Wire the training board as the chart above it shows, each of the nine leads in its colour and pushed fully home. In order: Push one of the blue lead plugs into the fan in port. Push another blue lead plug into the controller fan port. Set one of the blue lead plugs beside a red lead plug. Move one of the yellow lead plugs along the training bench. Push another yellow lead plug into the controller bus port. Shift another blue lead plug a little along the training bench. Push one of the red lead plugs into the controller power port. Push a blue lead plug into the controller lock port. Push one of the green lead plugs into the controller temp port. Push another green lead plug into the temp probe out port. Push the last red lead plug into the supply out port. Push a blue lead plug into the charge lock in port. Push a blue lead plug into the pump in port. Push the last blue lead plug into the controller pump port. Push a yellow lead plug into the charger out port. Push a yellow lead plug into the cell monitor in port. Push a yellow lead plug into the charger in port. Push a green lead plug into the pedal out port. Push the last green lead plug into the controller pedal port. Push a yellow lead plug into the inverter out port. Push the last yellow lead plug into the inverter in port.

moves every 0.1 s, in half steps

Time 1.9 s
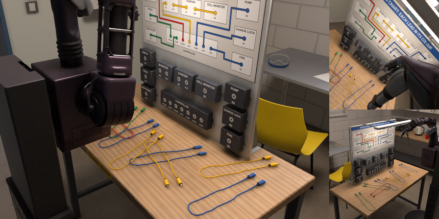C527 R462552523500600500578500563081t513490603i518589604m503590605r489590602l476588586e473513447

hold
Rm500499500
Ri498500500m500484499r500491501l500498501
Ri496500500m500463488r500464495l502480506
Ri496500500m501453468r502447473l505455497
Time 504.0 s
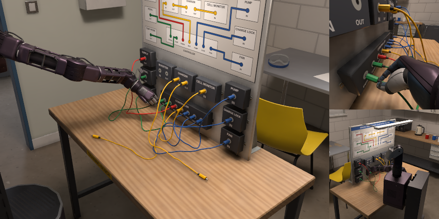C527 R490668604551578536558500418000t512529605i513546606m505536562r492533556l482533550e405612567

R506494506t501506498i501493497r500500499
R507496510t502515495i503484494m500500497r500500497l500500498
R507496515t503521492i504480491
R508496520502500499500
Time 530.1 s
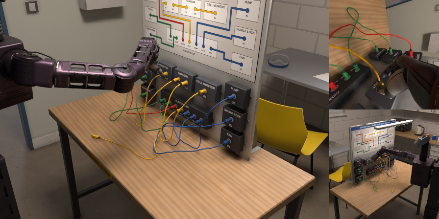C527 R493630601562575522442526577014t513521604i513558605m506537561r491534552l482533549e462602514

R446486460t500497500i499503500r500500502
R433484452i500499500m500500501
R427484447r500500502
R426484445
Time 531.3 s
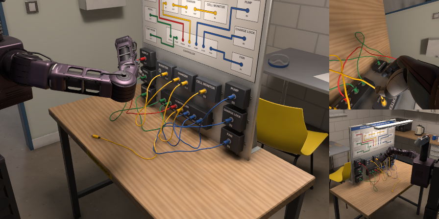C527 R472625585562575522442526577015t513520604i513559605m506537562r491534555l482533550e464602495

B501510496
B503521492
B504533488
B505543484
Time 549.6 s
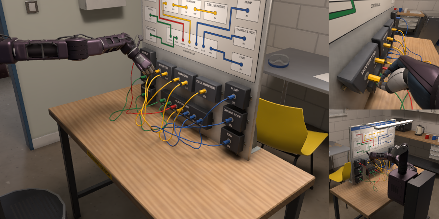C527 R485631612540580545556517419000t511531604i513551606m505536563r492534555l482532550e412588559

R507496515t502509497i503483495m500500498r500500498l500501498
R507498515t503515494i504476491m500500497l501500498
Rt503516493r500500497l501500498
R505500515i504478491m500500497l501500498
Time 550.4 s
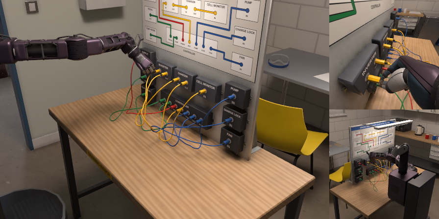C527 R486631612541580544556517419000t511534603i513549607m505536557r492533550l482533545e412588561

Rm500500497r500500498l500501498
R505502517
R504504513
Rt503515494m500501498r499501499l500501499
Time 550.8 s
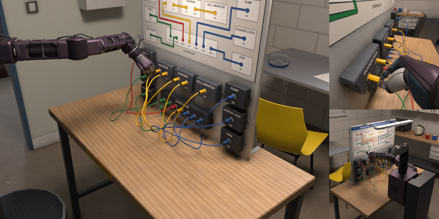C527 R486631613541580545556517419000t512534603i514548606m505537554r492533549l482534544e412588562

R502504514
R501504516
R501502516
Rr500501499
R504502513
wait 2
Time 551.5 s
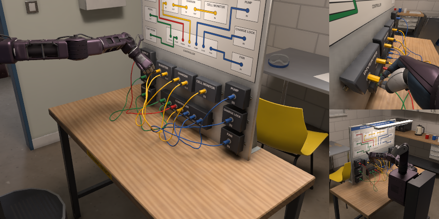C527 R486631613541580545556517419000t512534603i514548606m505538553r491535547l482535543e412588562

R501500510r500501500
R499500504t502508497i502485494m500500502r500500501l500500501
R499500503t501496500i500500498m500500504r500499505l501499504
R494498500t500488501i499510499m500498507l500499504
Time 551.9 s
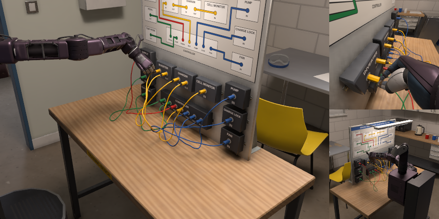C527 R486631613540580545556517419000t512532604i513548606m505538555r492535549l482534545e412588560

R477492486503500501500t500487501i499512499m500499507l500499505
R457486469508500504500t500489501i499511500r500500502
R436482449516500510500t500495500i500504500r500500502
R421482435524498518500t500499500m500500501
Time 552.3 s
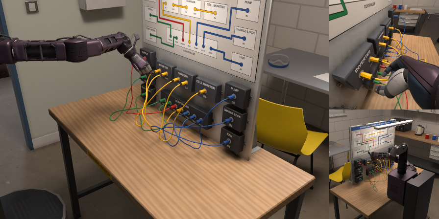C527 R479630608538578549556522420016t512520605i512560605m505536561r492534553l482533549e412587548

R419482427529496520500i500499500m500500501r500500502
R423484421527490521500
R436488415517478516500
R449490405507464508500
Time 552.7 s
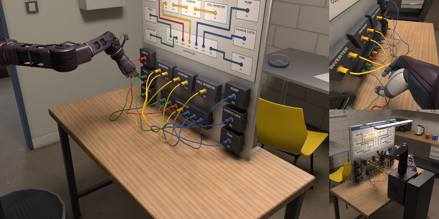C527 R465627593525573564557542429015t512520605i513559605m505536562r492534555l482533550e408587523

R462492399500454500500
R469494394494450494500
R473494393493448490500
R476496395493446490500
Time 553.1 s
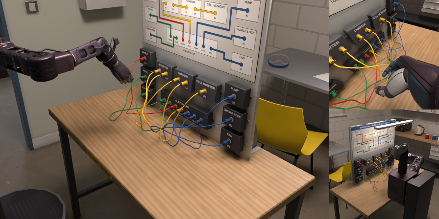C527 R459626575508574567575540447015t512520605i513559605m505536562r492534555l482533550e395587501

R477494398495448489500
R476494403495450489500
R479496419497458490500
R483498438498468492500
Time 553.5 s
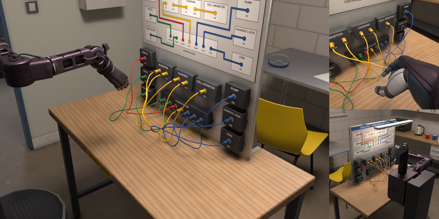C527 R453625553490576564592531477015t512520605i513559605m505536562r492534555l482533550e382587488

R490498468499482496500
hold
R498500501
hold
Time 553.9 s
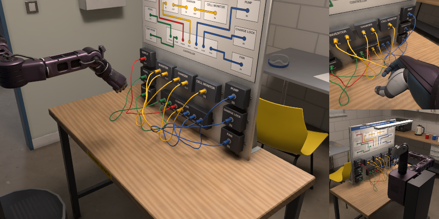C527 R452625549486577563594529485015t512520605i513559605m505536562r492534555l482533550e379587486

hold
hold
hold
hold
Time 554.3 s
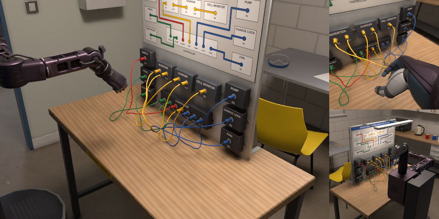C527 R452625549486577563594530485015t512520605i513559605m505536562r492534555l482533550e379587486

hold
hold
hold
hold
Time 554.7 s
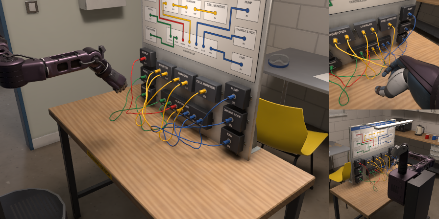C527 R452625549486577563594530485015t512520605i513559605m505536562r492534555l482533550e379587486

done
